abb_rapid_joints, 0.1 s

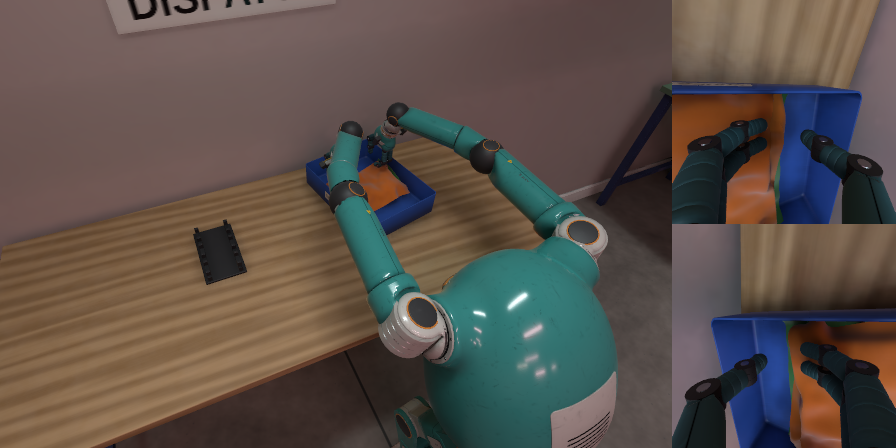R joints 116 32 -81 34 89 -70 -158, 768 -119 85, 39 3 -92, -91 -11 -39, 36, tips 0 -27 145, 12 26 147, -12 26 147. L joints 123 26 -99 37 -80 69 46, 743 61 82, 38 4 -92, 92 11 38, 36, tips 0 27 145, 12 -26 146, -12 -26 146. Torso joints 410. Base. Camera -220 561 977, 61 -33 -72, -46 -89 1
T_ROB_R: MoveAbsJ [116.4,31.5,-81.3,34.4,89.1,-70.4,-157.6], vmax, fine, tool0;
T_ROB_R: g_MoveTo 35.8;
T_ROB_R: Set_thumb [0.0,-27.0,145.4];
T_ROB_R: Set_index [11.5,25.8,146.7];
T_ROB_R: Set_middle [-11.5,25.9,146.9];
T_ROB_L: MoveAbsJ [123.4,25.7,-98.8,37.3,-80.3,68.9,45.7], vmax, fine, tool0;
T_ROB_L: g_MoveTo 35.9;
T_ROB_L: Set_thumb [0.0,26.9,145.3];
T_ROB_L: Set_index [11.5,-26.0,146.3];
T_ROB_L: Set_middle [-11.5,-26.3,146.5];
Set_torso [409.9];
Set_base [0.0,0.0,0.0];

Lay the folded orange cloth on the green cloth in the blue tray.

T_ROB_R: MoveAbsJ [116.4,31.6,-81.2,34.2,89.0,-70.0,-157.7], vmax, fine, tool0;
T_ROB_R: g_MoveTo 36.2;
T_ROB_R: Set_thumb [0.0,-26.7,145.1];
T_ROB_R: Set_index [11.5,25.6,146.5];
T_ROB_R: Set_middle [-11.5,25.8,146.7];
T_ROB_L: MoveAbsJ [123.2,24.7,-98.8,34.9,-80.5,68.6,44.5], vmax, fine, tool0;
T_ROB_L: g_MoveTo 36.2;
T_ROB_L: Set_thumb [0.0,27.0,145.3];
T_ROB_L: Set_index [11.5,-25.4,146.4];
T_ROB_L: Set_middle [-11.5,-26.2,146.4];
Set_base [-0.1,-0.2,0.0];
